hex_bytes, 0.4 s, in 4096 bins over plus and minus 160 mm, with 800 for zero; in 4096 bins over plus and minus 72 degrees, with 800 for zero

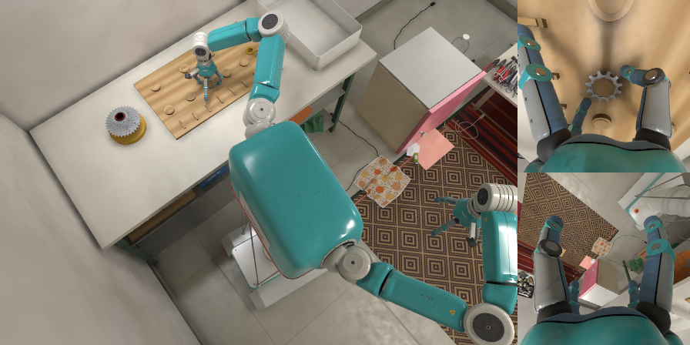R 552 1050 268, 0 100 0, -49 0 87, 126, tips 0 -73 123, 72 0 123, 0 72 123, -72 0 123. L -230 1302 937, 0 100 -7, -100 0 6, 62, tips 0 38 123, 96 0 109, 0 -38 123, -95 0 109. Base. Camera 1332, -1 93 37, 100 1 0

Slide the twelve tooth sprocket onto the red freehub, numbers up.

80080080080080080000080080080080080080080080080080080080080B8027387FE7F97DC8188008008008008008008008008007F38007FE800800800
